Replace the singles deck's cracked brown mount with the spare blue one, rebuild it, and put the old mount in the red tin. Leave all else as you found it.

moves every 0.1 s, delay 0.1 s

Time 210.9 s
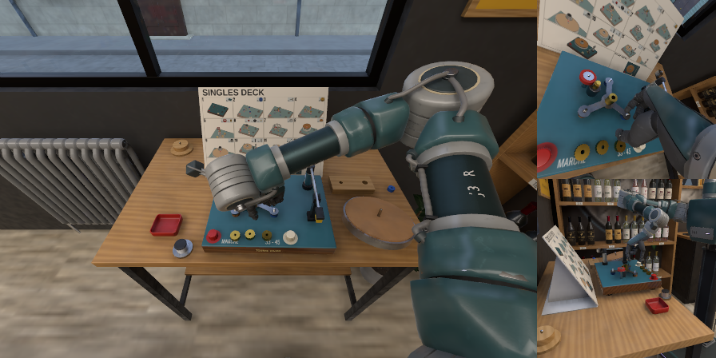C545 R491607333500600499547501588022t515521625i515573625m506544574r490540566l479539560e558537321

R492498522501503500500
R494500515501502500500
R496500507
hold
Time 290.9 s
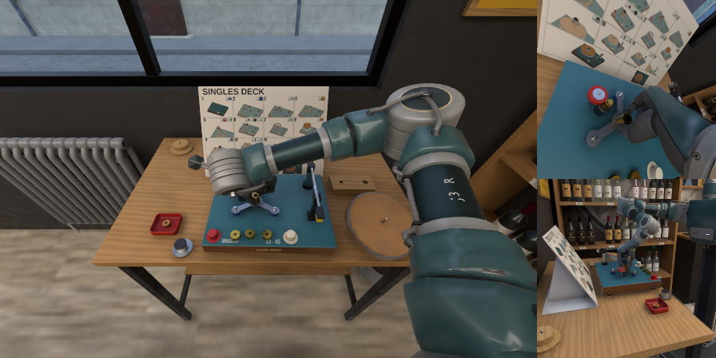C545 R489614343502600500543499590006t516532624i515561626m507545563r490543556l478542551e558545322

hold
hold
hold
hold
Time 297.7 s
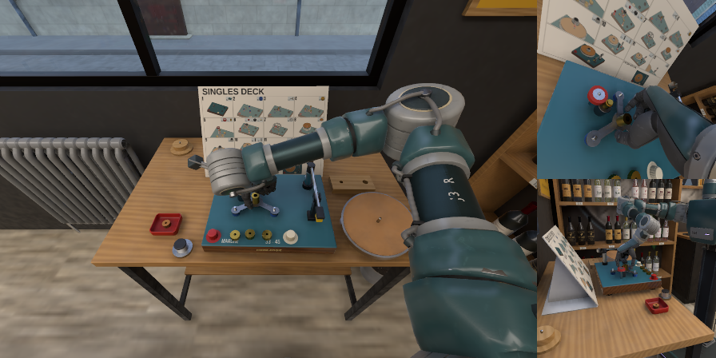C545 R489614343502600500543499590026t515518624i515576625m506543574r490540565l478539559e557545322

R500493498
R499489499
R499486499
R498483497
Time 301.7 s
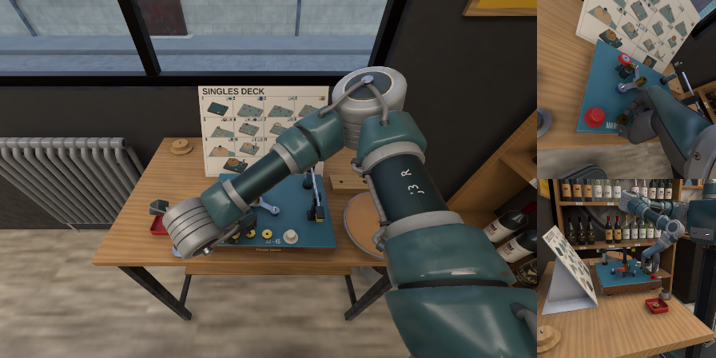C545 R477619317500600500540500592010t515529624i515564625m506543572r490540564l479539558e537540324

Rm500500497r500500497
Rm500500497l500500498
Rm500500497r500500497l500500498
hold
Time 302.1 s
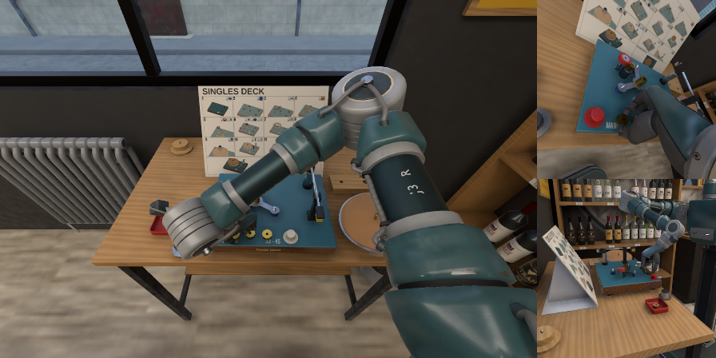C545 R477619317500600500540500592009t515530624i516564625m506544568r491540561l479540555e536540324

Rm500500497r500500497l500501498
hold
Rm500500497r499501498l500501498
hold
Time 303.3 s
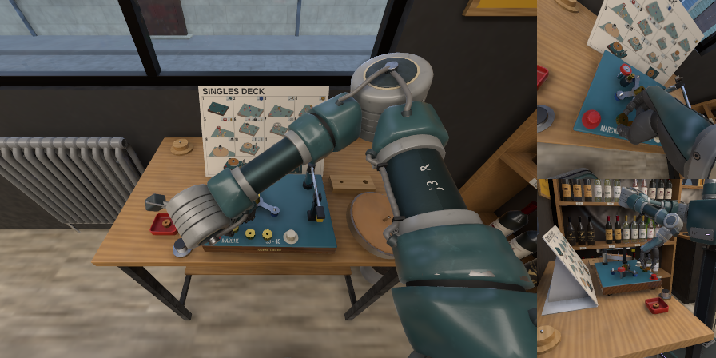C545 R477611320500600500517500599010t515530624i516564625m506545563r490543556l478542551e547533322

R498491519500465500500
R498492519500465501500
R497493518500467501500
R498494516500470501500e531499489
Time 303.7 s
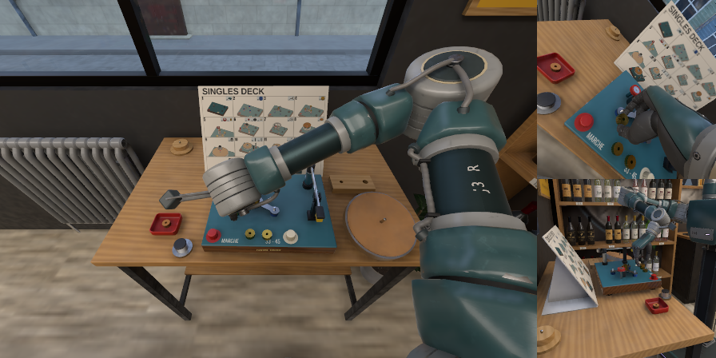C545 R476607329500600500468500595010t515530624i516564625m506545563r490543556l478542551e564533318

R498495513500475501500e523499491
R498496509500481501500
R499498506500488500500
R499498503500494500500
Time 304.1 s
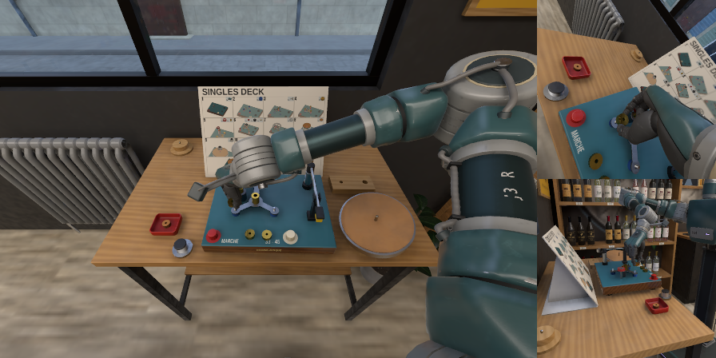C545 R475606334500600500438500579010t515530624i516564625m506545563r490543556l478542551e571533315

hold
hold
hold
hold
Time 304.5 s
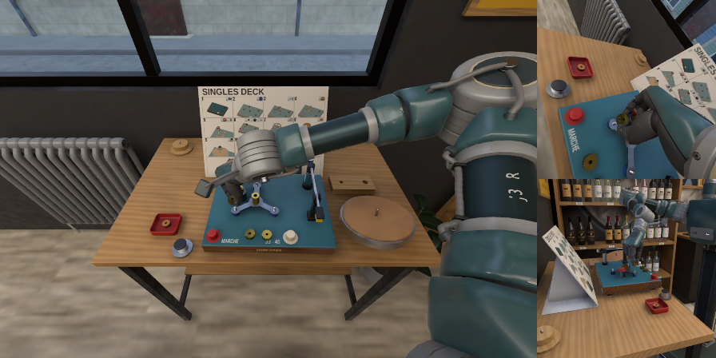C545 R475605335500600500436500577010t515530624i516564625m506545563r490543556l478542551e571533315

hold
hold
hold
hold
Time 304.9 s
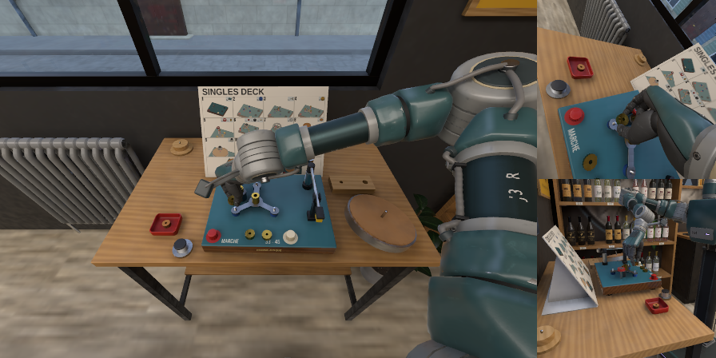C545 R475605335500600500436500577010t515530624i516564625m506545563r490543556l478542551e571533315

hold
hold
hold
hold
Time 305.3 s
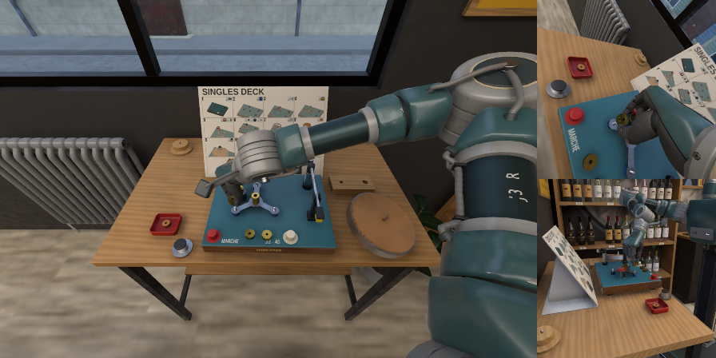C545 R475605335500600500436500577010t515530624i516564625m506545563r490543556l478542551e571533315

hold
hold
hold
hold
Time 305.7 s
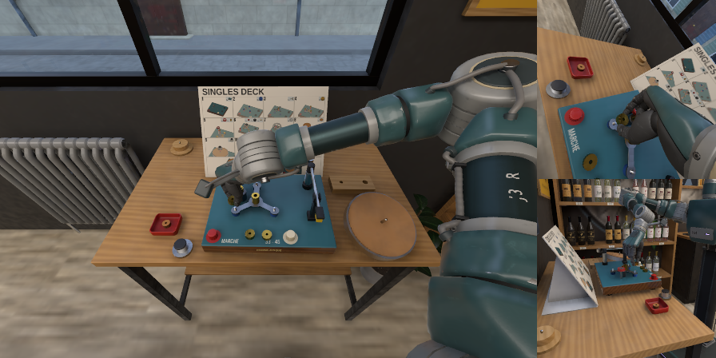C545 R475605335500600500436500577010t515530624i516564625m506545563r490543556l478542551e571533315

R500506499
R500512499
R500514499
R500511499
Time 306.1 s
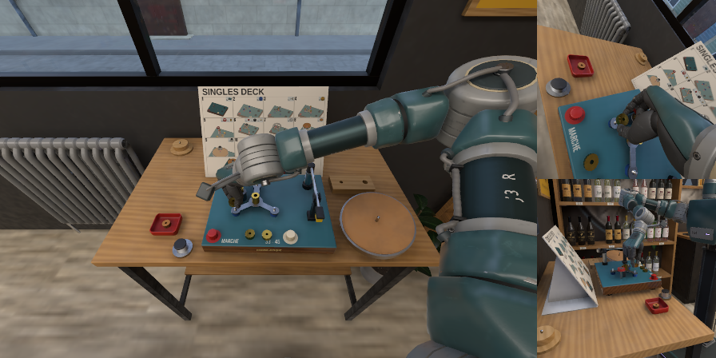C545 R475608335500600500436500577010t515530624i516564625m506545563r490543556l478542551e571535316

hold
hold
R499500498
Rt502510498i501489497
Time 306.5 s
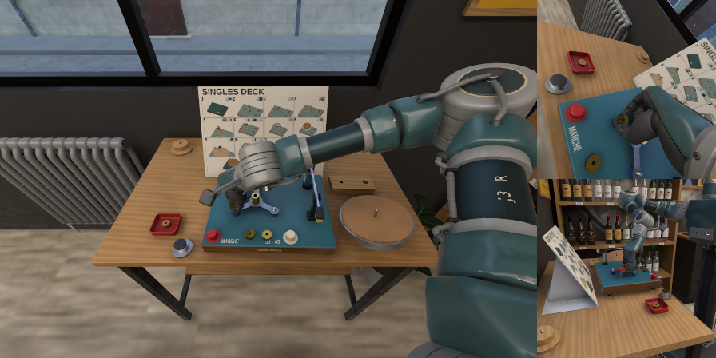C545 R476611335500600500436500577010t515530624i516564625m506545563r490543556l478542551e571536316

R499500499
hold
R499500499
R499501500
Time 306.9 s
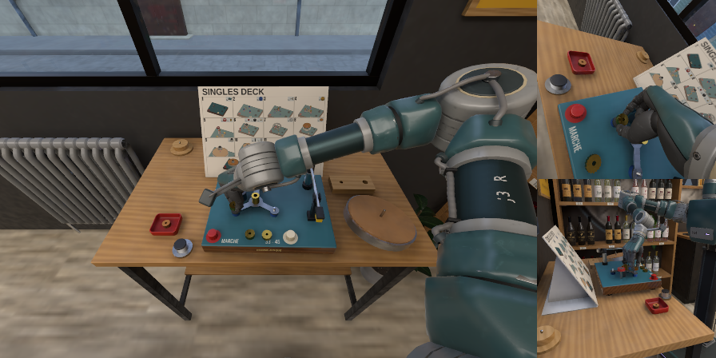C545 R475611335500600500436500577010t516529625i515564625m507545563r490543556l478542551e571536316

R499503500
R500503499
R500503499
R500504499
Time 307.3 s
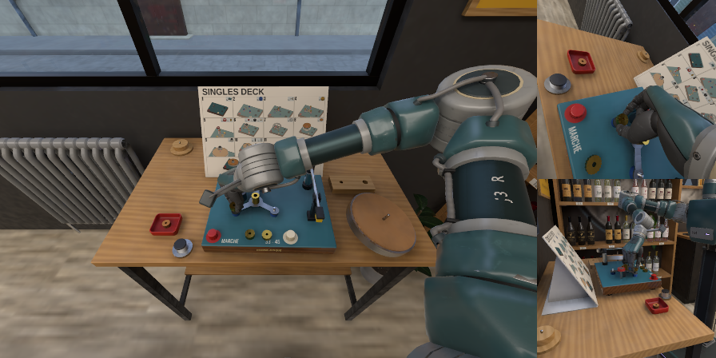C545 R475612335500600500436500577010t516529625i515564625m507545563r490543556l478542551e571537316

R499504499
R499504499
hold
Rt500510497
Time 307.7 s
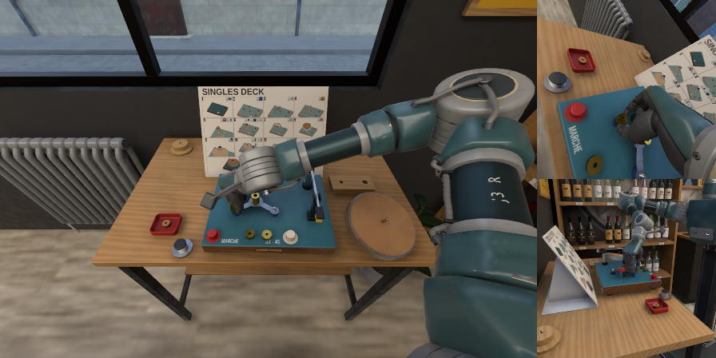C545 R475614335500600500436500577010t516529625i515564625m507545563r490543556l478542551e570538317

hold
hold
hold
hold
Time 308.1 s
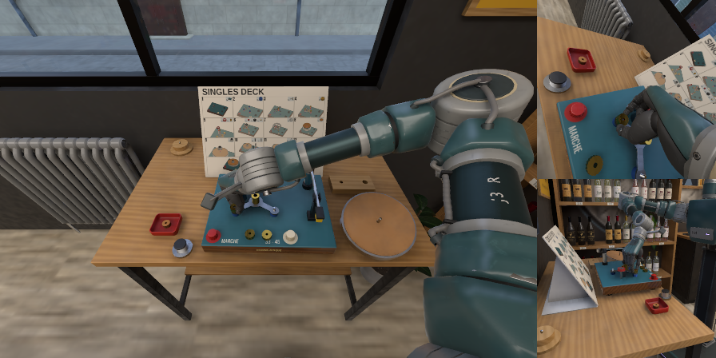C545 R475614335500600500436500577010t516529624i515564625m507545563r490543556l478542551e570538317

R499501498500523500500t500512497i502488497
R499500498500546500500t500514496i502486496e465502513
R498500498501556499500i502485495
R499500499501557499500t502514496
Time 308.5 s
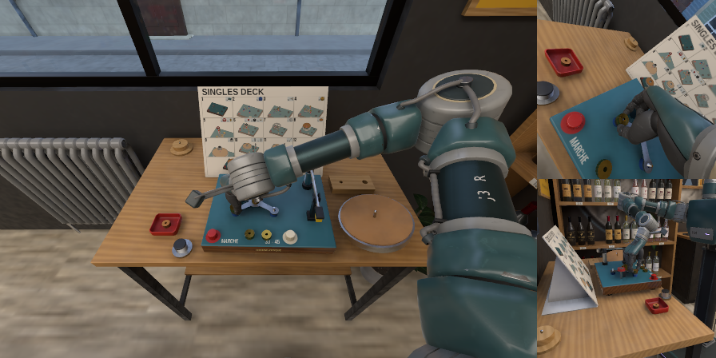C545 R475614335499600499473501596009t514530624i515564625m507545563r490543556l478542551e558539321

R499500499501557499500e447505510
R499500499501557499500e449503506
R499500498500557499500e449490500
R499499499500557499500e455489497
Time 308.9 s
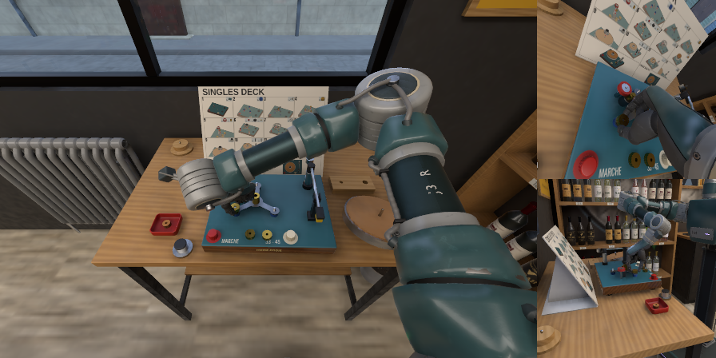C545 R476614335499600500553500585010t514529624i515563625m507545563r490543556l478542551e537538324

R499499499501558499500
R499499499501558500500e473504498
R499499499500557500500t504515496e479503498
R499499500500557500500
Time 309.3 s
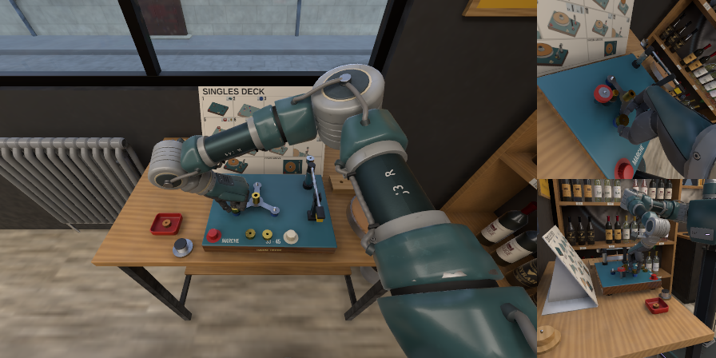C545 R476614335500600500599500517010t513529624i515563625m507545563r490543556l478542551e525539322

R499500500500557500500
R499500500501557500500
R499500500501557500500e512512503
R500500500500557501500
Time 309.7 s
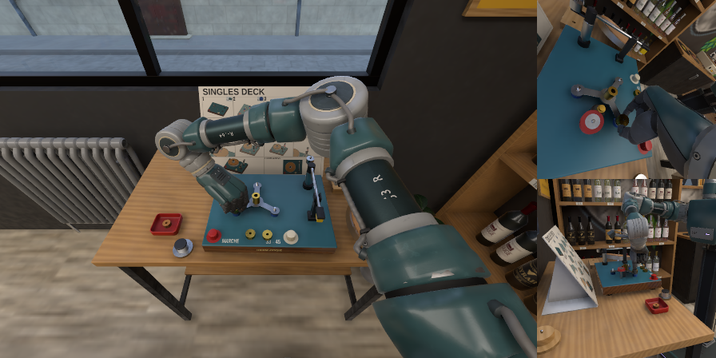C545 R475614335501600501579500439009t514530624i515564625m507545563r490543556l478542551e527545324

R500500500500558501500
R500500500501558501500
R500500500501557501500
R500500500500554501500
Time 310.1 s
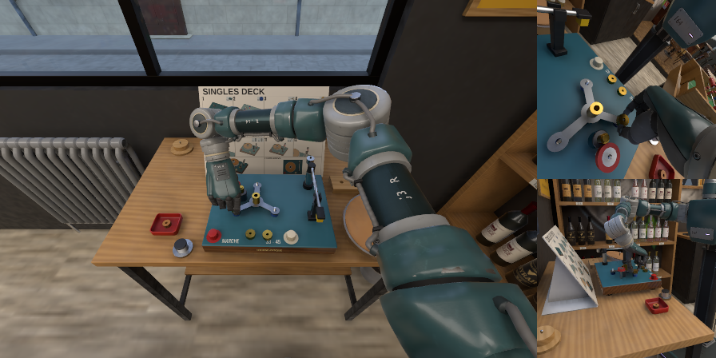C545 R475614335501600501508501400009t514529624i515564625m507545563r490543556l478542551e542547325

R500500500500535501500
hold
Rt505515496i502486496
hold
